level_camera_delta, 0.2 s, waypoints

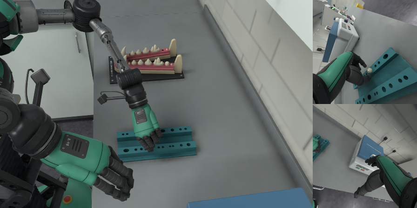R -100 477 275, 0 100 0, 100 0 -4, 96, tips 15 -12 123, 21 106 124, 4 106 125, -13 107 122, -28 104 102. L 0 745 559, 34 94 4, -12 1 99, 14, tips 15 -26 125, 15 -68 125, 7 -43 74, -10 -40 66, -21 -39 59. Camera 800, 2 71 70, 100 -3 0

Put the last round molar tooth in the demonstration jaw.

R500500500500500500500 L500509500500499500501t500500500i500499500m499500500r500500500l500500500
